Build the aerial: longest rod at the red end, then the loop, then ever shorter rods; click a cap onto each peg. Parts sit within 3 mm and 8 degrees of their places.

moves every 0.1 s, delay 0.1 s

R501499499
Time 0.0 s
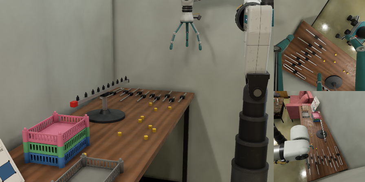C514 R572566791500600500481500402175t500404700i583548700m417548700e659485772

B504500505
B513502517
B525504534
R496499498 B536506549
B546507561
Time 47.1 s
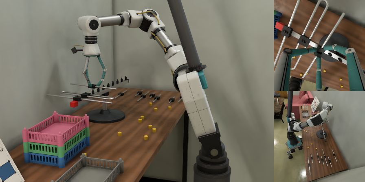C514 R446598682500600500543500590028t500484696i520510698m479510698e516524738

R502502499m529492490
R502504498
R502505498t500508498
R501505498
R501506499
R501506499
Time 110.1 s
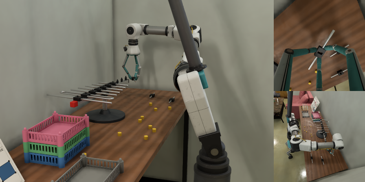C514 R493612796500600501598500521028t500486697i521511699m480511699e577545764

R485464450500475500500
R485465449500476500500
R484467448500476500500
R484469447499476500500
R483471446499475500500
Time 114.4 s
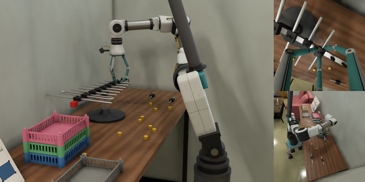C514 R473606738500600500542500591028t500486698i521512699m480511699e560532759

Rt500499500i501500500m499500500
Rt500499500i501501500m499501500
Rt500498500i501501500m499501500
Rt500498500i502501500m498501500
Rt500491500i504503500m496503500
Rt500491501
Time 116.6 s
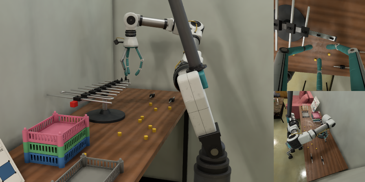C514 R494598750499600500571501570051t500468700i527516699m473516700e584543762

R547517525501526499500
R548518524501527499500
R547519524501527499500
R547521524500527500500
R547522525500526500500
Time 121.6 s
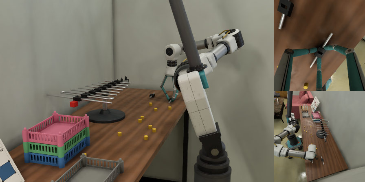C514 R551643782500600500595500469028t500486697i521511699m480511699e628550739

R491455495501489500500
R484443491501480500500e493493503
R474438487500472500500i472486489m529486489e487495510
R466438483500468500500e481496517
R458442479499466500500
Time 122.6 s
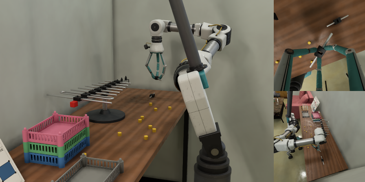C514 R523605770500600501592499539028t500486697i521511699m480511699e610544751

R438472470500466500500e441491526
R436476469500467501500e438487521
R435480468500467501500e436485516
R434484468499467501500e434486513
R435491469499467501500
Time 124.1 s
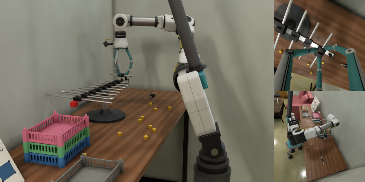C514 R477598750500600500542500591028t500486697i520512699m479511699e567533759

R502500498m530488489
R503502498
R503503498
R502504498
R501505499
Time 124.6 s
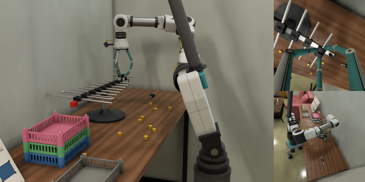C514 R478600749500600500542500591028t500487697i520512699m480511699e567534760

R501506499
R501507499
R501507498
R501507498i470488489m530489489
R501506498
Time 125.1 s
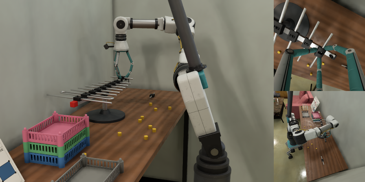C514 R478603749500600500542500591028t500487697i520512699m480512699e567535761

R501506499
R501506499
R501506499
R500504499
hold
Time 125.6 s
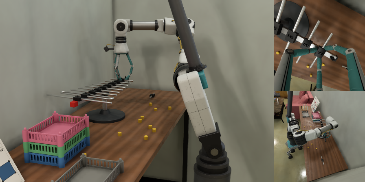C514 R478606749500600500542500591028t500487697i520512699m480512699e567536761

hold
R501500499t500511497i475491492m525491492
Rt500504499i490496498m510496498
Rt500499500i501500500m499500500
Ri501501500m499501500
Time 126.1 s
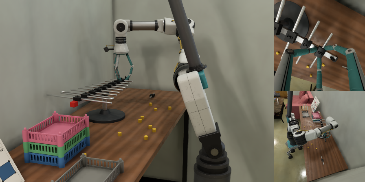C514 R478606749500600500542500591030t500485698i522512699m479512699e567536761

Rt500499500i501501500m499501500
Rt500498500i501501500m499501500
Rt500494500i504502500m497502500
Rt500490501i504503500m496503500
Ri502501500m498501500
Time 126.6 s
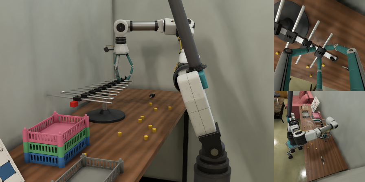C514 R478606749500600500542500591042t500478698i526515699m475515699e567537761

Rt500495501i499499500m501500500
Rt500496501i498498500m502499500
R501496498t500496501i498499500
R501493498t500495501
R500488498t500495501
R501482499t500493501i502501500m499501500
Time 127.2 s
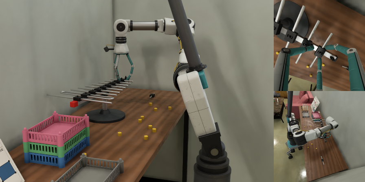C514 R478605749500600500542500591042t500474699i524514699m476514699e567536761

R504473503500502500500t500490501i503502500m497502500
R510466510500505500500
R521468525500514500500t500500499
R531476539500523500500m499500500
R539489550500531500500t500503500
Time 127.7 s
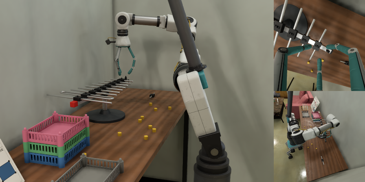C514 R484594758500600500555500583052t500467699i527516699m473516699e572535760

R543500556500535500500e536518504
R544510557501536500500
R544516556501536499500
R544522555501536499500
R543527554500537499500
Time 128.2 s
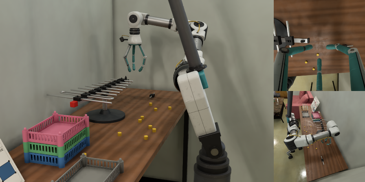C514 R499598778499600500586501552051t500468700i527516699m472516699e587541760

R541532553501537499500
R540535551501537500500
R538540548501536500500
R536544545501536500500
R532550540501535499500
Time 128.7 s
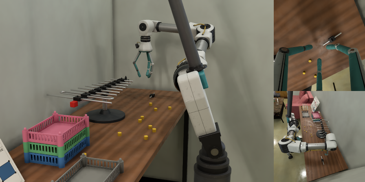C514 R516614800499600500600501499051t500468700i527516699m472516699e596544758

R527553534501534499500
R520550524501525500500
R513541514
R507527506
hold
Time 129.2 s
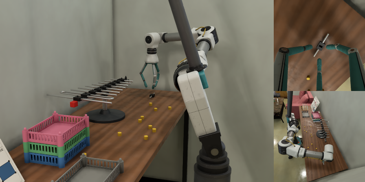C514 R522631808500600500596500473051t500468700i527516699m472516699e598547759

hold
R501500499500500500500
hold
hold
R500506499
R500514499
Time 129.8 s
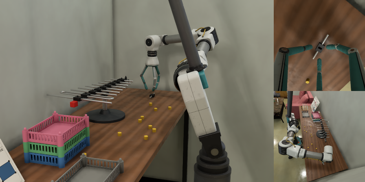C514 R522633808500600500596500473051t500468700i527516699m472516699e598548759

R501522500
R501525500t500504500i498499500m502499500
R501522499t500503499m503498499
R500517498t500510497i488493497m512493497
Rt500501500i500499500m501500500
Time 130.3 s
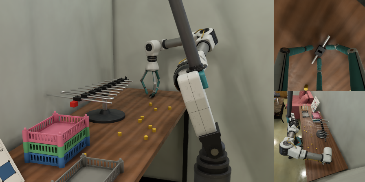C514 R522642808500600500596500473040t500474698i523513699m477513698e598550760

Rt500507499i492495498m507496499
R501501499t500497502i502502502m498502502
Rt500500501i502502501
R501499499t500504501m498502501
Rt500512500
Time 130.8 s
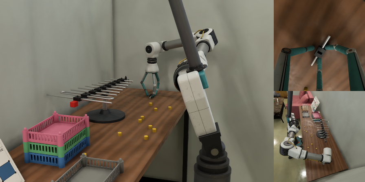C514 R522643808500600500596500473040t500477700i524514700m476514700e598550761

Rt500502499i495497499m505497499
Rt500506497i484491496m516491496
Rt500504500i497498500m504498500
Rt500506499i493498498m507498498
Rt500513496i482492494m518491494
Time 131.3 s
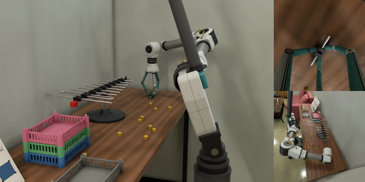C514 R522643808500600500596500473031t500484699i522512699m479512700e598550761

Rt500520492i472485489m528484488
Rt500518493m528484488
hold
Ri472485489
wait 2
R500486497500499500500
R500473493500496500500
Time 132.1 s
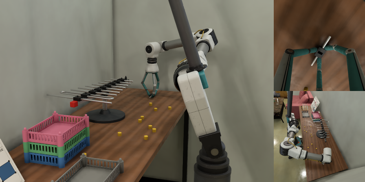C514 R522643808500600500596500473028t500486698i521512699m480511699e598550760

R498455484500487500500m528486489
R496445474500477500500
R493439465500469500500e507491493
R489439458500464500500e504494495
R485442454500463500500
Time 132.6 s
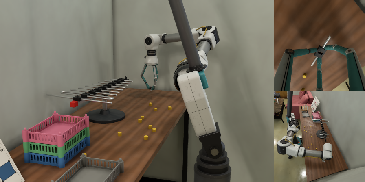C514 R520626800500600500600500497028t500487698i521511699m480512699e601545757

R480445451500462500500
R475448450500462500500
R471451450500462499500
R466455451499463499500i471486489m528486489
R460458451499463499500
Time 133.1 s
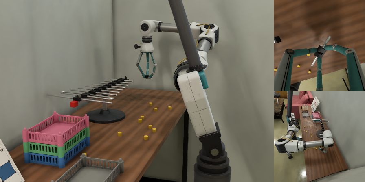C514 R511605782500600501588500547028t500487698i521512699m480512699e596543758

R454464453499463500500e457489510
R449470456499463501500e453479504
R447483461499465501500e450478501
R448496467499468501500
R459510477499478501500
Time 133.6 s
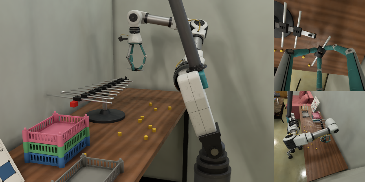C514 R492593765501600500555499583028t500487698i521512699m480512699e578535759

R473518486500488501500t500516494i471487488
R488515493
R496509496
R499503498i472487489m528487489
hold
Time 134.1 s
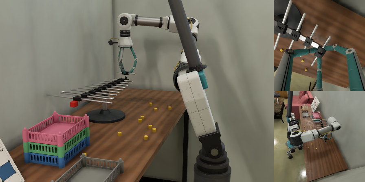C514 R483599761500600500543500591028t500487698i521512699m480512699e573536760

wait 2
R501499499
R502501499
R502502499i471488489m529488489
R502504498
R501505498
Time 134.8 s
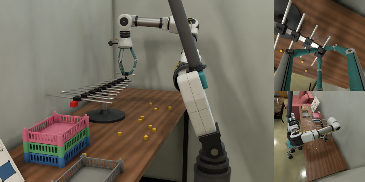C514 R483599761500600500543500590028t500487697i521512699m480512699e573536761

R501506498
R501506499
R501506499
R501506499
R501506498
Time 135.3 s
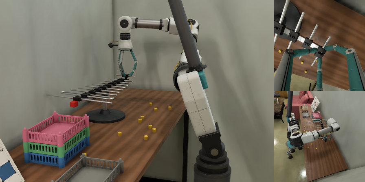C514 R483602761500600500543500590028t500487697i520512699m480512699e573538761

R501506498
R501506499
R501506499
R501506499t500515495i471488489m530489489
hold
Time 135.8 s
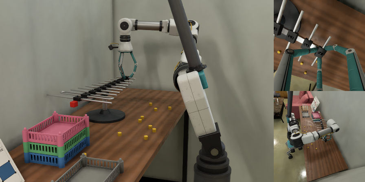C514 R483605760500600500543500590028t500487697i521512699m480512699e573539762

hold
hold
Rt500508498i483494495m517493495
Rt500501500i498499500m502499500
Rt500499500i501500500m499500500
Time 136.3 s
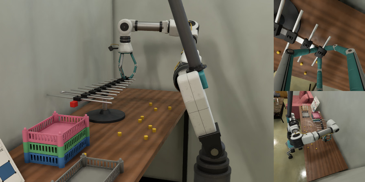C514 R483606760500600500543500590029t500487698i521513699m480513699e573539762

Rt500499500i501501500m499501500
Rt500498500i501501500m499501500
Rt500498500i501501500m498501500
Rt500496500i503502500m497502500
Rt500498500
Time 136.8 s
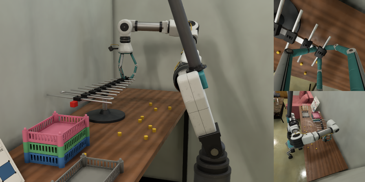C514 R483606760500600500543500590037t500483698i524514699m476515699e573540762

Rt500493500i501500500m499500500
Rt500493501i499499500m502498500
R500497499t500494501i498498500m502498500
R500495499t500496501
R500491498t500496501
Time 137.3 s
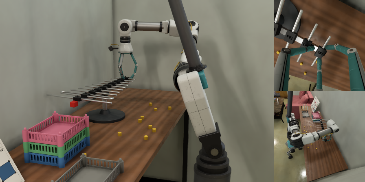C514 R483606761500600500543500590040t500476699i524514699m477514699e573539762

R501485498t500496501
R504480501
R509476506t500496501
R519478513500501500500t500504500i496498500m504498500
R533487520500503500500t500506500
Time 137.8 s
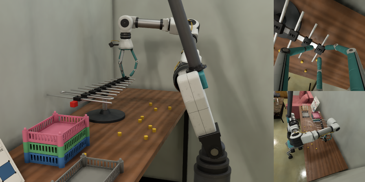C514 R486599763500600500543500590038t500474700i522512699m479512699e575538761

R546499522500507500500m503498500
R554513518500513500500t500505499i494497499m506496499e548521499
R556525508500517499500t500501500i499500501m500499500e552515492
R553534498500520499500t500499500m499501500e551507486
R549540489500521499500
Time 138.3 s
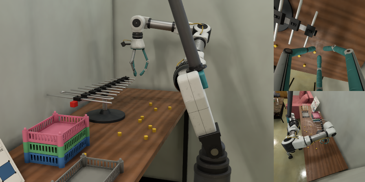C514 R504604768500600500557500582030t500479700i519511700m482510699e593544759

R543546482500521500500i501500500
R536550479500521500500
R528553479500521500500
R520550483500518500500
R513542488500513500500
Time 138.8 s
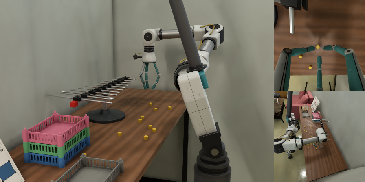C514 R518624761500600500578500563032t500478700i520511700m481511699e607544752

R507530493500508500500
hold
R501507498
hold
hold
